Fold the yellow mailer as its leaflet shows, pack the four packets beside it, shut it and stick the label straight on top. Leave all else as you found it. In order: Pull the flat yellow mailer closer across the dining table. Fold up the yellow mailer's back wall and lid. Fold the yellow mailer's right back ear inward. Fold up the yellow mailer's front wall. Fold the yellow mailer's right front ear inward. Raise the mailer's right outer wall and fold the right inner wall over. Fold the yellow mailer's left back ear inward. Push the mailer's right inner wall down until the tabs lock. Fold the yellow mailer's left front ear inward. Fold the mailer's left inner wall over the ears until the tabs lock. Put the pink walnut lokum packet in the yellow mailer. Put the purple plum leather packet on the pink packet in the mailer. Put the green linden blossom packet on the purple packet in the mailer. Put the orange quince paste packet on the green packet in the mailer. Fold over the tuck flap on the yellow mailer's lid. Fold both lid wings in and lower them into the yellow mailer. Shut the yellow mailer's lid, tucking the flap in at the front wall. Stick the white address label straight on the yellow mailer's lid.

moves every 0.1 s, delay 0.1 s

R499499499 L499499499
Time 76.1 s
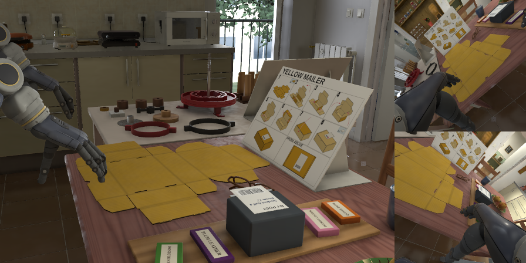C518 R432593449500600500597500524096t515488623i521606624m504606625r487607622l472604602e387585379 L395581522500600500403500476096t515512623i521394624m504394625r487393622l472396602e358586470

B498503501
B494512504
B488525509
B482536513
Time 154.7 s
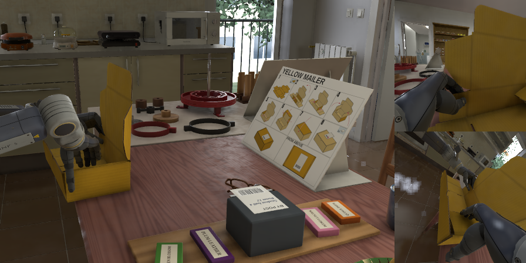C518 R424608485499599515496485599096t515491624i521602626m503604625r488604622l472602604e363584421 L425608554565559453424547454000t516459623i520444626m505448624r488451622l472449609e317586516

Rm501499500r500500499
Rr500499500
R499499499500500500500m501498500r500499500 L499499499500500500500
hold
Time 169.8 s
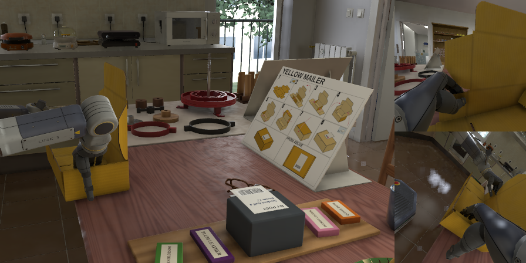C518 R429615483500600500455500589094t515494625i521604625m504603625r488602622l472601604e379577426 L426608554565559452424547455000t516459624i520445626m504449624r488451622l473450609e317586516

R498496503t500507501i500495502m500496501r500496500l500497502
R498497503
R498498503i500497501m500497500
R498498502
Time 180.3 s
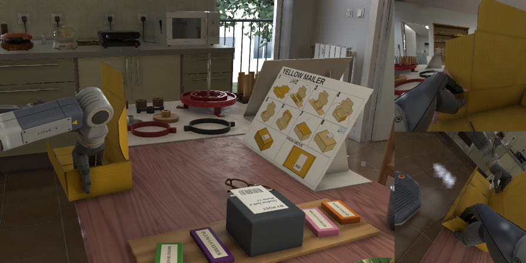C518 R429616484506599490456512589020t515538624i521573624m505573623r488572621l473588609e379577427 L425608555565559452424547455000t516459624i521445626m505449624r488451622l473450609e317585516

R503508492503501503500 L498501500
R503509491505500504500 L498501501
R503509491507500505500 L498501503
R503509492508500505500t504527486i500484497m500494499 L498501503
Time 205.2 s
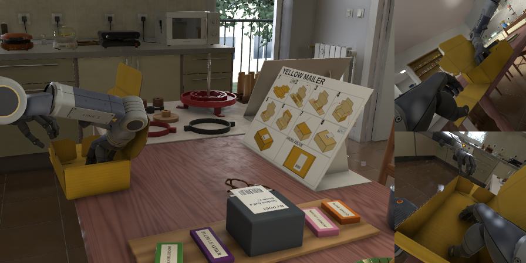C518 R429619508476597490452497588073t515503624i521590626m505591626r488591622l473592608e399553447 L379612562563576486425565517037t515479625i521427625m504427625r487427622l472424609e307586505

L500500500
hold
Rm499500500
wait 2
L500499499
Rr499504500
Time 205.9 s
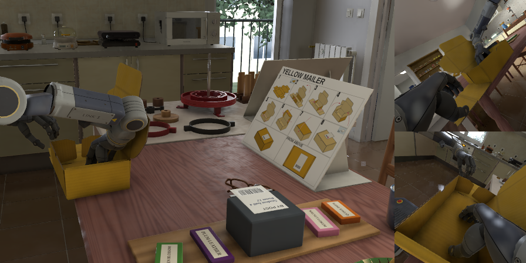C518 R429619508476597490452497588073t515503624i521590626m504591625r488591622l473592608e398553447 L379612562563576485425564517037t515479625i521427625m504427625r487427622l472425609e307586506

hold
Rm499499500 L500500500
hold
L500506500500500499500
L501518501500500498500
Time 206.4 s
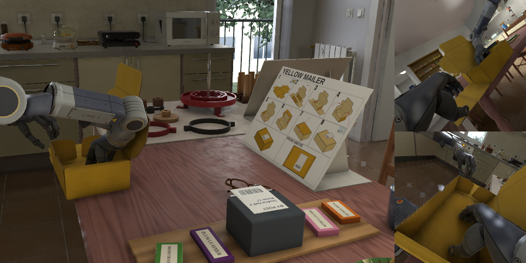C518 R429619508476597490452497588073t515503624i521590626m504591625r487591621l473592608e398553447 L379613562563576485426565517037t515479625i521427625m504427625r487427622l472424609e307586506

L504523503500500498500
L508518504500500498500
Rr500504501 L511511504
Rm499498500 L514504505
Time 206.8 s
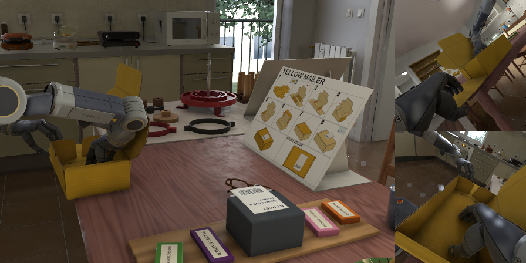C518 R429619508476597490452497588073t515503624i521590626m504591625r487591621l473592608e398553447 L382621564565574485428567517037t515479625i521427625m504427625r487427622l472425609e309586509

L513495506
L509485506
L507477505500501500500
Rm500498501 L508472502500502499500
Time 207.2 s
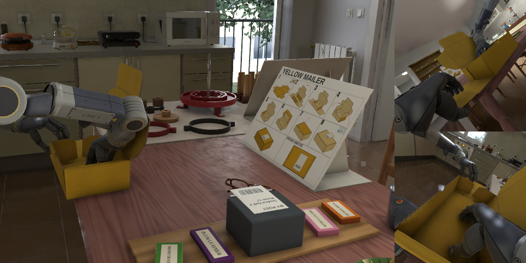C518 R429619508476597490452497588073t515503624i521590626m503591625r487592621l473592608e398553447 L387615566565574485427567517039t517481625i521427625m504427625r487427622l472425609e311586511

L509468498500504498500t498497499
Rr501502501 L510465495500506497500t497496499
Rm501498501 L511466492499509497500t497495499
L513468489499513498500
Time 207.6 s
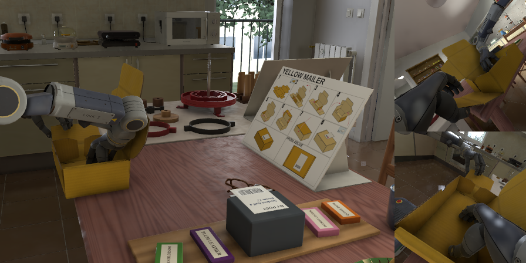C518 R429619508476597490452497588073t515503624i521590626m503591625r487593622l473592608e398553447 L391602564566572478431569523039t516481624i521427625m504427625r487427622l472425609e314586514

Rr501500501 L514471487500516498500t498495499
Rm501498501 L514474486500518498500t498494499
Rm501499500r501499500 L514478485499518499500t499493499
L513481485498517499500t499494500
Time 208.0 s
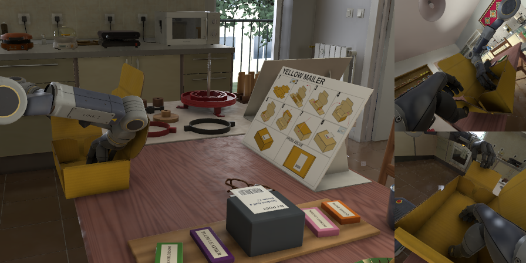C518 R429619508476597490452497588073t515503624i521590626m504591625r488593622l473592608e398553447 L397591558560571462441571538037t514479624i521427625m504427625r487427622l472425609e321584523

Rm501499500 L512484485498517498500
Rr500498501 L512486485498517497500t500496500
Rm501499501r500498501 L513488483497516496500
L515489480495515496500
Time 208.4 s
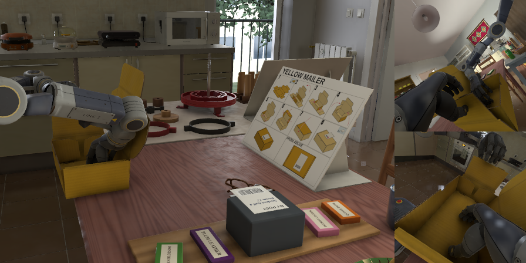C518 R429619508476597490452497588073t515503624i521590626m504590625r488593621l473592608e398553447 L402585550551567445455575549035t514477624i521427625m504427625r487427622l472425609e329581530

Rr500497501 L515491477494515496500t500498499
L515493476495515496500t501499499
Rm500500501 L515497476496514497500
Rr499497501 L512502477498512499500t501500500
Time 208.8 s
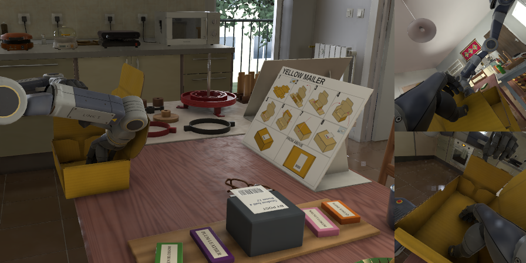C518 R429619509476597490452497588073t515503624i521590626m505590625r488593622l473592608e398553447 L408582540540559430471580552035t515477624i521427625m504427625r487427622l472425609e336577533

Rr499496501 L509506479500508500500
Rm500501501 L508511481500504500500
L505514487503501501500t500499500
L501514496509500504500
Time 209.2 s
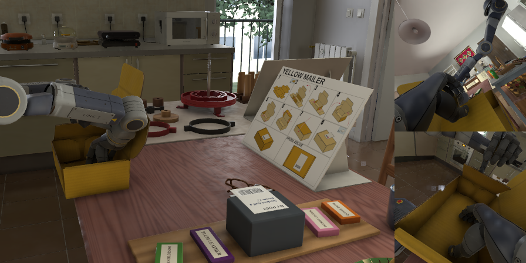C518 R429619508476597490452497588073t515503624i521590626m504590625r487593622l473592608e398553447 L411586533534561428475579555034t515477624i521427625m504427625r487427622l472425609e338577532

Rm500502500r500495500 L498514503514500507500t500502501r500499500
L497513507516500508500t500504501
L496512509515499507500t500507501i500499500m500499500r500498500l500499500
Rm500502501 L495511510513499506500t500508501
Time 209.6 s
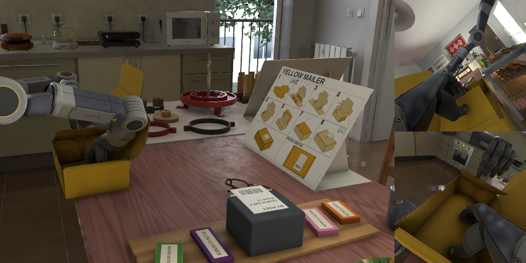C518 R429619508476597490452497588073t515503624i521590626m504590625r487593621l473592608e398553448 L410592536526578443467562571033t515475624i521427625m504427625r487426622l472424609e337577534

Rr500494501 L494510508510500504500t500512501i500496500m500496500r500497500l500496500
L494508506506500502500t500512501r500497500
L494507505502500501500t500512500i500495500m500495500r500495500l500495500
Rm500503501r500493501 L494507504i500496500
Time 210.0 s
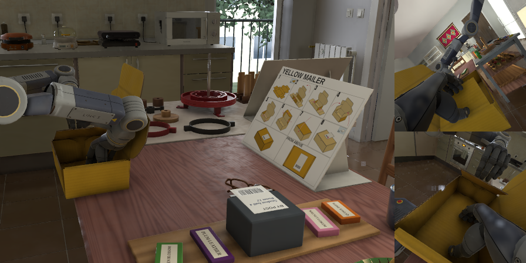C518 R429619508476597490452497588073t515503624i521590626m504590625r487593621l473592608e398553448 L408595540523584452464554576044t514481624i521422625m504423625r487422622l472420609e336577535

L495510503496500499500t501513500i500494500m500495500r500495500l500495500
L496514503490500496500t502516500i500494500
Rm500503501r501493501 L497514502489500496500t502519501
Rr501493501 L498512499493500498500t503525501i500499500
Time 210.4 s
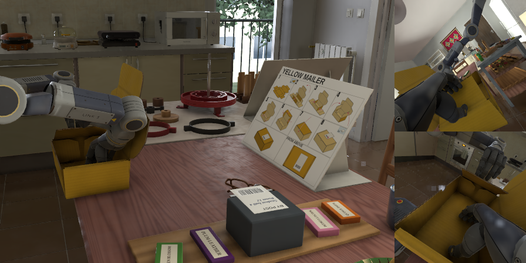C518 R429619508476597490452497588073t515503624i521590626m504591625r487591621l473592608e398553448 L407597542528578444467563571041t514473622i521416625m504418625r487418622l472415609e336576536

Lt503530502i500502500
Lt503534501
Lt504536501
Rr500496501 Lt504539500
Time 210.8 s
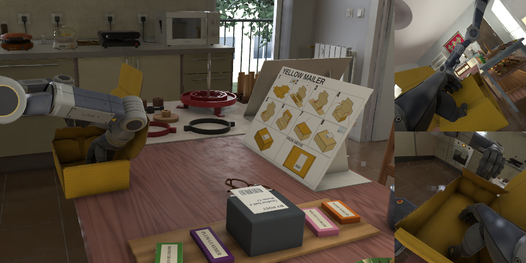C518 R429619508476597490452497588073t515503624i521590626m504591625r488590622l473592608e399552448 L407597542529577443468564570042t514474622i521418625m504418625r487418622l472415609e337576536

L499509496503501503500t504541499
L500508495507502505500
L502506493511502507500t501517502i500502500m500501500e497502500
Rr500497501 L504505492513502508500t501503501i500504500m500502500
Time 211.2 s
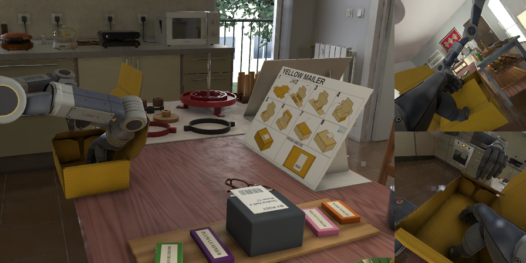C518 R429619508476597490452497588073t515503624i521590626m504591625r488590622l473592608e399553448 L407595542523584452466553577058t515491624i521418625m504418625r487418622l472415609e337576537

L504503492513502507500t500492500r500506500l500506500
Rr499498501 L504500493512501506500
L501500497507501503500t499502500i500497500m500498500r500499500l500499500
L498501502502501501500
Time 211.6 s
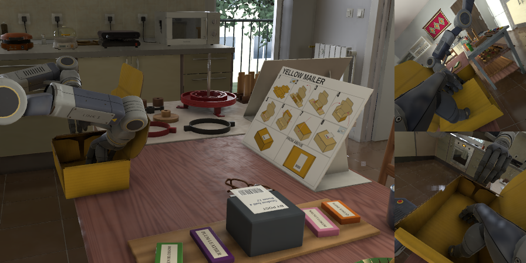C518 R429619508476597490452497587073t515503624i521590626m504591625r488590622l473592608e398553447 L408596540514593467464536586049t515484625i521421625m504420625r487422622l472420609e337576536

Rr499498501 L497504504499500499500
Rr499499501 L497507503496500498500m500499500
L497509502493500497500
Rm500501500 L498513500490500496500t500502500
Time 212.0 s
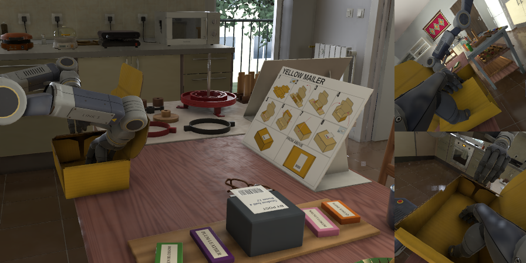C518 R429619508476597490452497588073t515503624i521590626m504591626r488590622l473592608e398553447 L407597542517591463465541584052t515485624i521418625m504417625r487418622l472415609e337576537

Rr499499500 L499514498491500497500
Lt501506500
Rr499500500 Lt501512501m500501500
Rr499500501 Lt501516501
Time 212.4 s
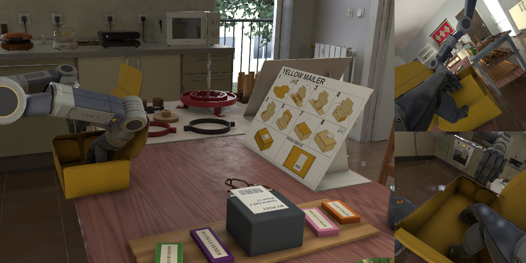C518 R429619508476597490452497588073t515503624i521590626m504592625r488590621l473592608e398553448 L407599542519588457466547581045t515478623i521418625m504417625r487418622l472415609e336576537

Lt501518502m500502500
L500505497503500502500t501519502
Rr499500501 L500502496508500505500t501521501i500501500l500501500
Rm501500501 L500500495512500507500t501520501
R496507496496500500500 L500498495514500507500t502517499i500499500m500498500r500499500l500499500
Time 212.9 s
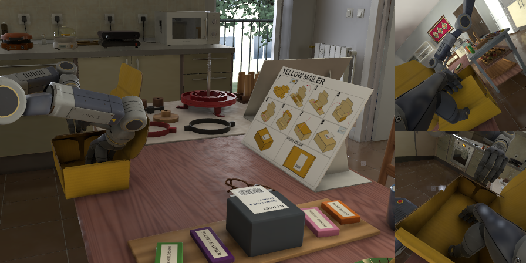C518 R429619508476597490452497588074t515503624i521590626m504592625r488590621l473592608e398553447 L407598542515592465464538585056t514490624i521418625m504420625r487418622l473416609e336576537

Rr499501501 L499497498510500504500t502511499i500497500m500495500r500497500l500497500
Rm500499501r498501501 Lt500501500i500494500m500492500r500495500l500495500
L498502501499500500500t499493500i500494500m500494500l501498500
Rr498501501 L499504502497500499500t499497501i500495500r500496500l500497500
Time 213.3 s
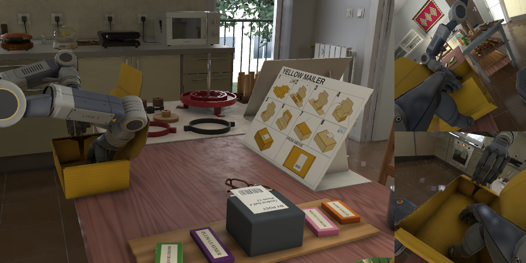C518 R429619508476597490452497588073t515503624i521590626m504592625r488590622l473592608e398554447 L406597542511596476462526589073t516502624i521415625m504414625r487414622l472412609e336576536

L499506502492500496500t499495501i500501500m500501500r500498500
Rm500499500r498502501 L499508502487500494500t500493501i500506500m500504500r500499500l499499500
L500508500486500494500t500488501i500508500r500501500
L501506498489500496500t501482499i500513499m500509499r500509500l500503501
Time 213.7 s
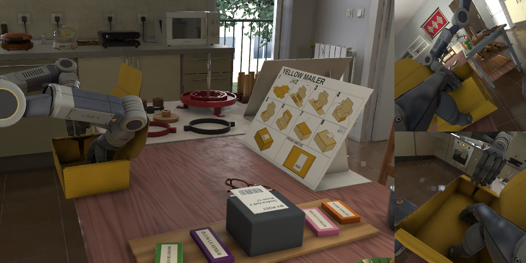C518 R429619508476597490452497588073t515503624i521590626m504591625r488590622l473592608e398554447 L406600542516591462465541584065t515495625i521416625m504414625r487412622l472410609e336576537

L502505496493500497500t501479498i500513498m500508499r500510500l500509500
L502505494496500498500t501489499i500508499m500505499
Rm500498500r498503501 L501503495497500499500t500493499i500509500m500509500r500511500l500513499
Lt500500499i500505501m500507501r500512500l500512499
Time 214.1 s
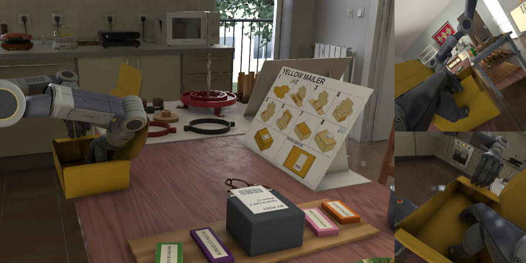C518 R429619508476597490452497588073t515503624i521590626m504591625r488590622l473592608e398554447 L407602541520586453466551579042t516481624i521427624m504422624r487421622l473420609e336576537

hold
Rr498504500 Lt500502500i500501500
Lt500502500i500499500
Lt500502501m500499500
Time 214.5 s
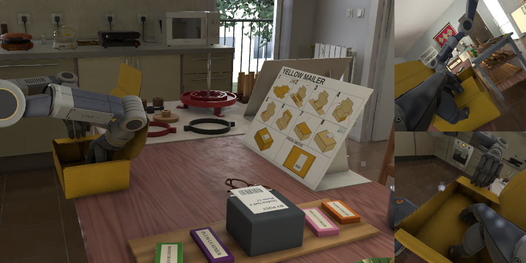C518 R429619508476597490452497588073t515503624i521590626m504590625r488590621l473592608e398554447 L407602540520585452467552579039t515483624i521431625m504429625r487433622l473430609e336576537

R496508496 L501502497502501501500t500503500i500496500m500497500r500497500l500497501
Rm500499500r498504501 L501501496504501501500t500500501i500496500r500494500l500494501
R497509496 L501501495505500502500t500507500i500487500m500489500r500485500l500484500
R497510496 L501502494506500503500t500499500i500494500m500495500r500492500l500488500
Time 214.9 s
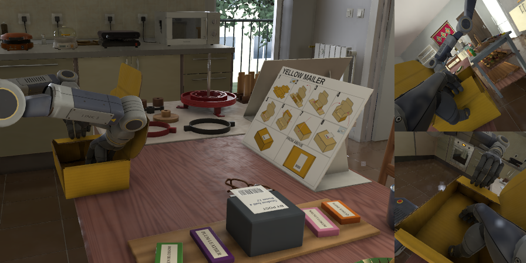C518 R429619508476597490452497588073t515503624i521590626m504591625r488591621l473592608e398553447 L407601540519588456466548581046t515486624i521425625m504425625r487426622l473423610e336577536

R496510496m500500501r497505501 L501502494507500504500t500508500i500489500m500487500r500487500l500488499
R496510496 L501503495507500503500t500508500i500492500m500488500r500491500l500493499
L501505496506500503500t500509500m500487500
L500507497505500503500t500505500m500492500
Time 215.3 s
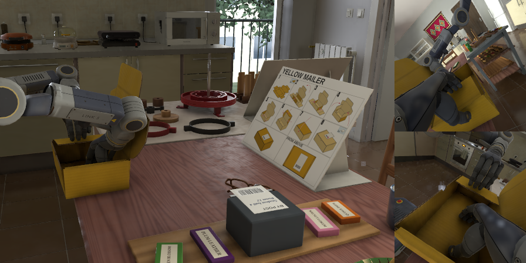C518 R429619508476597491452497588073t515503624i521590626m505591625r488591621l473592608e398553447 L407603538515593465464538585068t515494624i521414625m504410625r487413622l473411609e335577535

L499509498504500502500t501500500m500498500
Rm499499501 L500511499503500501500t500498500m500504500
L500513500t500498500
Rr496505501 L500514499501500500500i500498500
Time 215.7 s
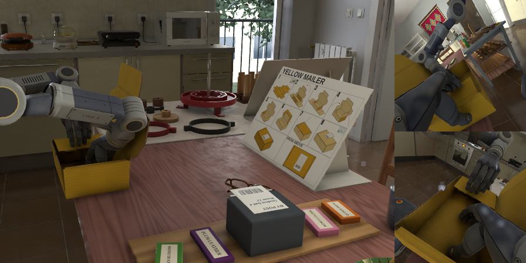C518 R429619508476597491452496588073t515503624i521590626m504591625r488591621l473592608e398553447 L407607538513594469464534587068t515495624i521413625m504411625r487412622l473410609e335578534

L500514500500500500500
L500513500498500499500t500498500i501500500m500502500r500501500l500501500
Rr496506501 L500511500497500499500
Rm499500500 L500509500498500499500t500497500m500502500r500502500l500503501
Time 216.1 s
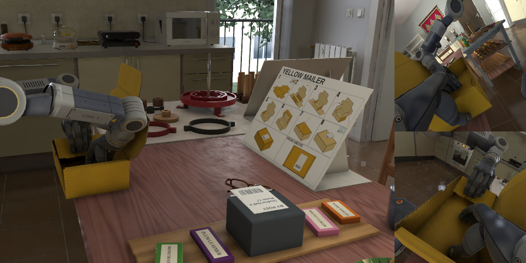C518 R429619508476597491452496588073t515503624i521590626m504591625r488591622l473592608e398553447 L407612538514593467464536586065t515493624i521414625m504413625r487413622l473411609e334578534

L500506501500500500500t500497500i500502500m500500501r500506500l500506500
L499505501502500501500t500492500i500505500m500501500
Rr496506500 L500505501503500502500
L500504501504500502500t500493500i500505501m500503500r500504500l500502500
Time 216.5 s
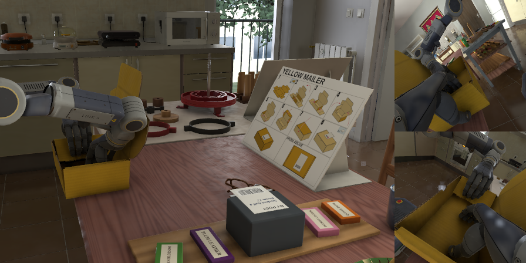C518 R429619508476597491452496588073t515503624i521590626m504591625r488591622l473592608e398553447 L407614538513594468464535586058t515488624i521417625m504414625r487418622l473417609e334578534

Rr496506500 L499503502505500502500t500494500i500505500m500504500r500504500l500503500
L499503502506500502500i500505500r500504500
Rr496506501 L500503502506500502500t500495500i500506500m500503500r500504500l500504500
Rm499499501 L500503502505500502500t500495500i500506500m500503500r500504500l499503500
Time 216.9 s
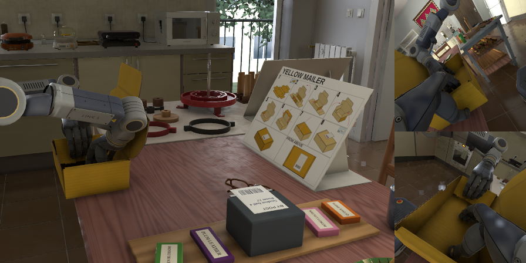C518 R429619508476597491452497588073t515503624i521590626m504591625r488591621l473592608e398553447 L406615539511596475463527589049t515483624i521421625m504418625r487422622l473420609e334578534

L499503502506500503500m500503500r500504500l499504500
L499503501508500503500t500495500i500506500m500504500r500504500l500503500
L500503501509500504500t500494499i500506500m500504500r500504500l500504500
L500504501509500504500t500492499i500506500m500505500r500504500
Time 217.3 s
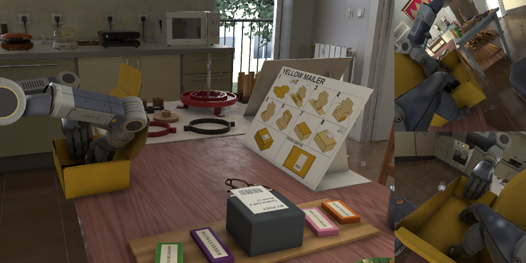C518 R429619508476597491452496588073t515503624i521590626m504591625r487591622l473592608e398553447 L406616540506599486462515591039t515478624i521426625m504422625r487426622l473425609e334578533

L500504502509500504500t501491498i500506499m500505499r500504500l500504500
L499504502509500504500t501491498i500506499m500505499r500504500l500504500
Rm500499501 L500503502507500503500t501491498i500506499m500505499r500504500l500504500
Rr496507501 L500502501504500502500t500492498i500506499
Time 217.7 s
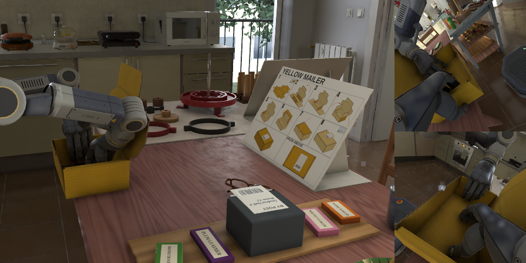C518 R429619508476597491452496588073t515503624i521590626m504591625r487591622l473592608e398553447 L405617541501600498461502592026t516471623i521432624m504428624r487431622l472429609e333579533

L499501502t500491498i500506499m500503500r500503500l500502500
L499501503500500500500t501490498i499507499m500503500l500502500
R496511497r496507500 L499501503499500499500t501489498i499509499m500503500r500504499l500502500
L499501504498500499500t501488497i499511498m500504500r501505498l500502500
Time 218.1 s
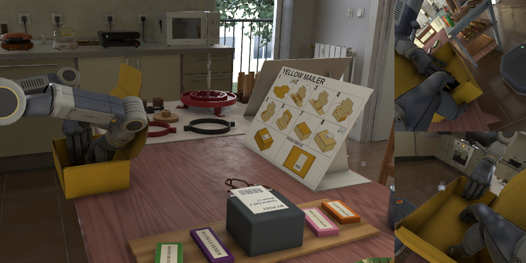C518 R429619508476597491452496588073t515503624i521590626m504591626r488591622l473592608e398553447 L405617542501600499462501592023t515469623i521432625m504431624r487432622l472432609e333579533

L499501504497500499500t501487496i500512497m500504499l500503500
L499501504497500499500t502485496i500513497m500505499l500503500
L498500505498499499500t502484495i500514497m500505499r500504499
Rm499498500 L498500505498499499500t502484495m500506499
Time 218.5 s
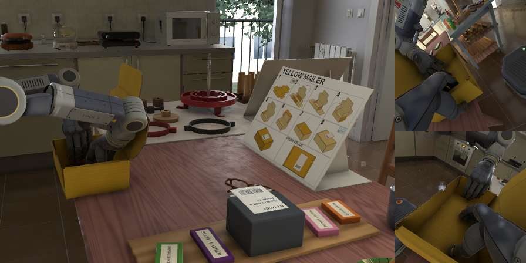C518 R429619508476597491452496588073t515503624i521590626m504591625r487593622l473592608e399553447 L405617542502600495462505592020t515467623i521433625m504432625r488433622l473435609e333579533

Rr497505500 Lt502483494i499516495m500507498l500501500
Rr497504500 Lt502483494i499517495r500506498
Lt502482493
hold
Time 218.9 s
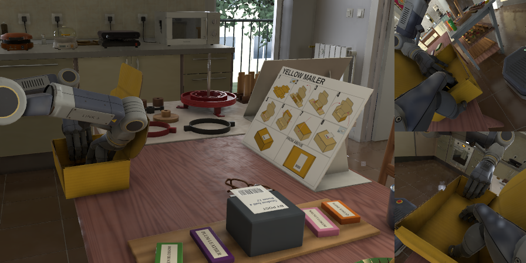C518 R429619508476597491452496588073t515503624i521590626m504591625r487593621l473592608e399553447 L405617542502600494462507592018t515466623i521434625m504433625r487434622l473436609e333578533

Rm499497501r497503501 Lt503479492i500518494m500508497l500502500
hold
Rr497503501 Lt503478491i499519493m501509497r501505499
Rr497503501 Lt503477491i499519494r501505499
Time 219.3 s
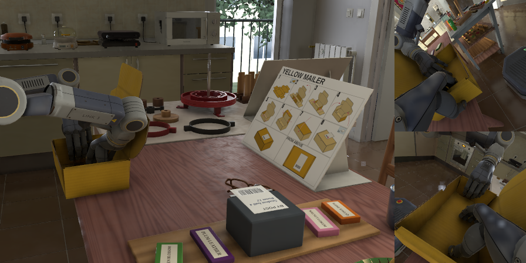C518 R429619508476597491452496588073t515503624i521590626m504591625r487592621l473592608e398553447 L405617543502600494461506592013t515464622i521437625m504436624r487436621l472437609e333578533

hold
Lt503478491m500506498r500504499l500502500
Lt503478491i499516494m500506498l500503500
hold
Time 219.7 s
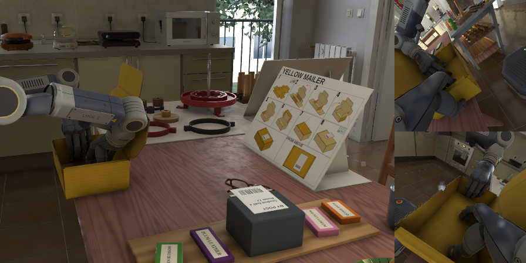C518 R429619508476597491452496587073t515503624i521590626m504590625r487591621l473592608e398553447 L404617544502600494461506592005t515461622i521442624m504441623r488440620l473439609e333579534

Rm498499501 Lt503479491i499515495l500502500
Lm500505499r500502500l500502500
Rr498504501 L501499500t503478490
L500499501t504477490i500516494m500506499l500502500
L499499502499500499500
R496512496m498500500 L498498504i500517493m500506498r501503499
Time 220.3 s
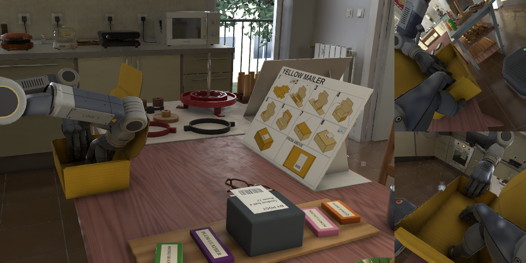C518 R429619508476597491452496588073t515503624i521590626m504590625r487592622l473592608e398553447 L404617544503600493461507592004t515460622i520442625m504441624r487441621l472441609e333578534

L498498505499500500500t503476490i499518493m500507497
Rr498503501 L497498506499500500500
L496497507499499499500
L496497508499499499500t504478490i501520492m501509496l501503499
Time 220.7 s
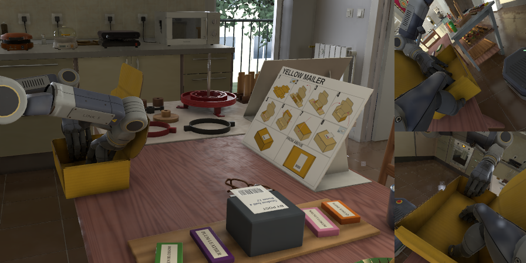C518 R429619508476597491452496588072t516504624i521590626m503592625r488593622l473592608e399552448 L404617544504600491462509592004t514459623i519441626m504440625r488440621l471440610e333578534

L496497508
Rt499498500r498499501
Rt499497500m500496501 L497497505500499500500
Rt499496500m500495501r498497500
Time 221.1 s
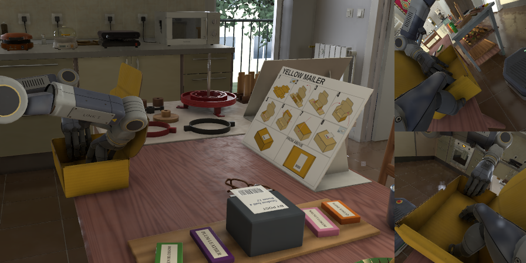C518 R429619509476597491451496587072t516506625i521590626m503594625r488595622l473592608e399552448 L403617546504599490462510592004t515459623i523441626m505440625r488440621l472440609e333578535

Rm500494501r498496500
Rt498495500
Rm500493501r498495501
Rt498494499r498495501 Lt503479490m500510495l501503499
Rm500493501r498494501 L498497504500499502500
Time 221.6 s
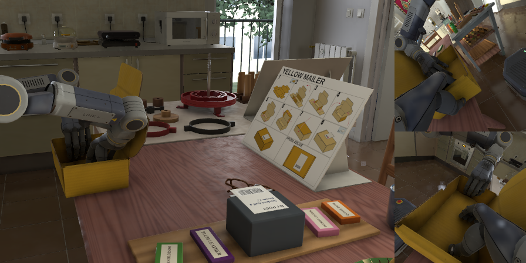C518 R429619509476597490452497587072t516505625i521590626m504593625r487594621l473592608e399552448 L403617546504599490462510592004t516459623i523441626m505440625r488440621l472440609e333578535

Rt499496499m500496501r499495501 L498497503500499505500
Rt500505500i500498500m500497500r500496500 L499498503499500508500
Rt500509501i500496500r500497500 L500499503498500511500
R496511492t500508501i500497500 L500500502498500512500
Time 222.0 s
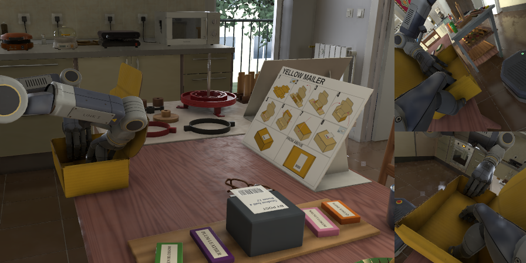C518 R429619509476597491452496587075t515502624i521590626m504594625r488595621l473592608e399552448 L403617546496599489462509592004t516460623i523441626m504441624r488441621l474441609e337576537

Rt500506501i500499500 L500501502498500513500i497520491l499501500
Rt500504500i500501500 L500502502497500513500
Rt500503500i500502500 L500503501497500512500
Rt500502500 L500504501497500511500r500501500
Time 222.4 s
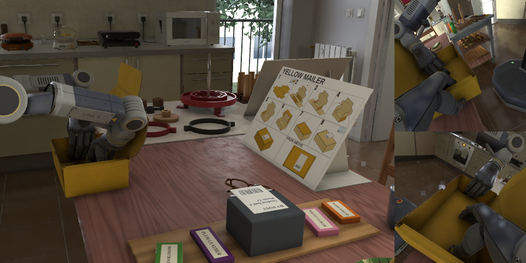C518 R429619509477597490452498588073t515504624i521588626m504595624r488596621l473592608e398552448 L404617545479597485462506592004t515460623i519442626m504442623r488442620l474441609e344570541

Rm500496501 L499504501496500511500
R496511493t500501500 L498505500497500509500
L497505500498500507500
Ri500501500
